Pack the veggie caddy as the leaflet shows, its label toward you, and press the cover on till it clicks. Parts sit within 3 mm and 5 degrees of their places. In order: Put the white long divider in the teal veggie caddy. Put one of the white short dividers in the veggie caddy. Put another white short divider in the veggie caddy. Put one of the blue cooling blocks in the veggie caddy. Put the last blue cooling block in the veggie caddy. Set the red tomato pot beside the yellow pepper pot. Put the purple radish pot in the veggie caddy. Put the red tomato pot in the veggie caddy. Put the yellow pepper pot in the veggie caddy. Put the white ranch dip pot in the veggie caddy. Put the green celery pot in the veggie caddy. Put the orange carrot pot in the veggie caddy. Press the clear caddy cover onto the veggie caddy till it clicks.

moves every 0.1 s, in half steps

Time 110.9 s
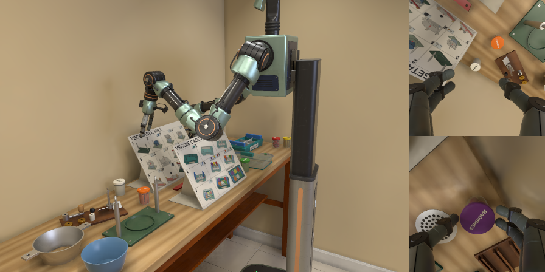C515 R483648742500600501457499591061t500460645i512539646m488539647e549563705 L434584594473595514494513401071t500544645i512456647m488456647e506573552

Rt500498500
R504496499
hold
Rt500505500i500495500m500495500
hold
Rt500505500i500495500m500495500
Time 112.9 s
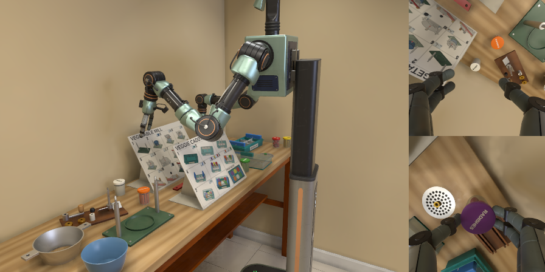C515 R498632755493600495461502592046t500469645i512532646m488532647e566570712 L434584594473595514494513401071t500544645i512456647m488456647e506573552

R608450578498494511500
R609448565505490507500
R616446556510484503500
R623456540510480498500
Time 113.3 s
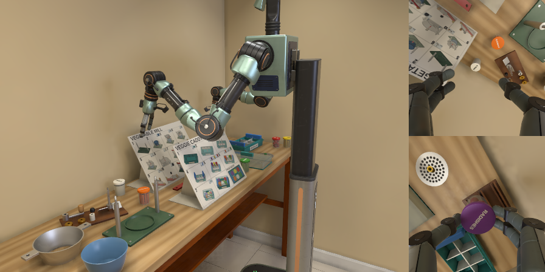C515 R520622769489599499453496588046t500469645i512532646m488532647e590569725 L434584595473595514494513401071t500544645i512456647m488456647e506573552

R632470530510478494500
R628490515507480491500
R624508505504482488500
R603518499499488487500
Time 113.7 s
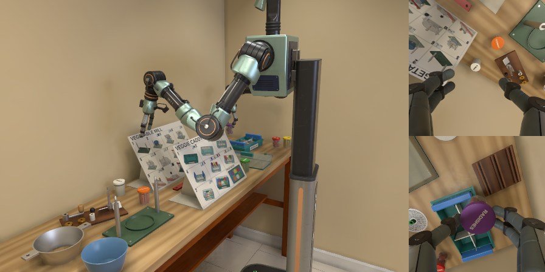C515 R547622772496600502441496581046t500469645i512532646m488532647e617559734 L435583595473595514494513401071t500544645i512456647m488456647e506573552

R574518497498494490500
R543512496
R520504496499498498500
hold
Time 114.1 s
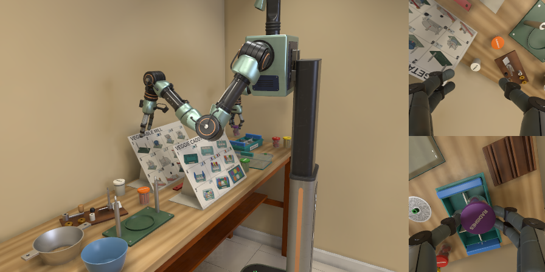C515 R554624772499600501439498580046t500469645i512532646m488532647e625552736 L434584595473595514494513401071t500544645i512456647m488456647e506573552

hold
R501518497
R501542497
R500560496
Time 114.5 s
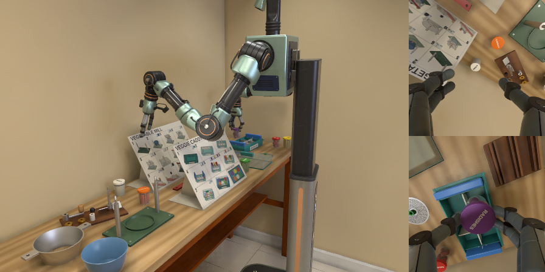C515 R554630772499600501439499580046t500469645i512532646m488532647e624556734 L435584595473595514494513401071t500544645i512456647m488456647e506574552

R499564498
R499566498
R501562497
R501548497
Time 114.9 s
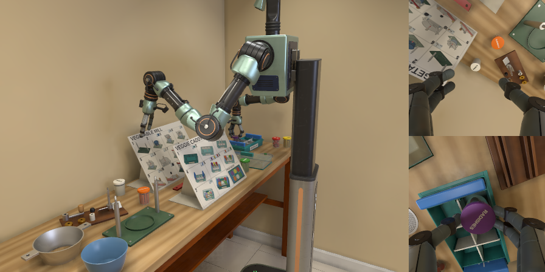C515 R554644772499600501439499580046t500469645i512532646m488532647e618565727 L434584595473595514494513401071t500544645i512456647m488456647e506573552

R503534497
R501516497
R501504497
hold
hold
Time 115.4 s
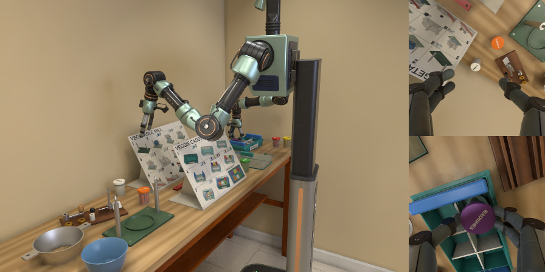C515 R554647772499600501439498580046t500468645i512532646m488532647e616567725 L435584595473595514494513401071t500544645i512456647m488456647e506573552

Rt500515496i500487497m500487497
Rt500501500i500499500m500499500
Rt500499500i500501500m500501500
Rt500498500i500503500m500503500
Rt500497500i500504500m500504500
Rt500492500i500508500m500508500
Rt500489500i500510500m500509500
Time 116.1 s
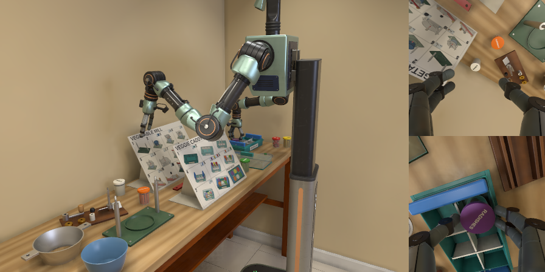C515 R554647772499600501439498580056t500463645i512537647m488537647e616567725 L435584594473595514494513401071t500544645i512456647m488456647e506573552

R502498499i500507500
Rt500495500i500504500
hold
hold
R501496497
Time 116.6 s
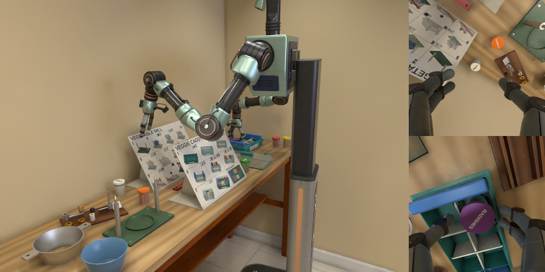C515 R554647772499600501439498580071t500455645i512544647m488544647e616567725 L435584595473595514494513401071t500544645i512456647m488456647e506573552

R501482497
R501460497
R492442486
R479436463499498498500
